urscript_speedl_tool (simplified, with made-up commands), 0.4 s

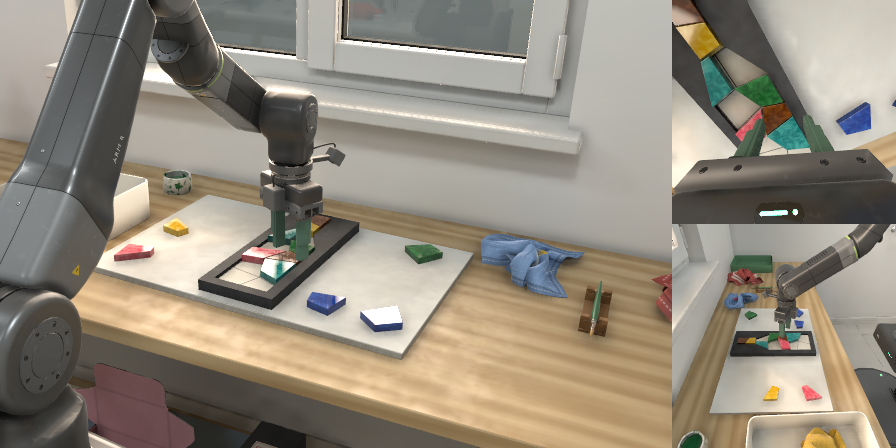R -59 541 1124, 0 100 0, 64 0 -76, 53. Base. Camera 605, 1 41 91, 100 -3 0

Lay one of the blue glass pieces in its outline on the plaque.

speedl(in_tool([-0.029, 0.163, -0.015, 0.00, 0.00, -0.30]), a=5)
rq_move(105)
set_base([0.000, 0.000, 0.000])
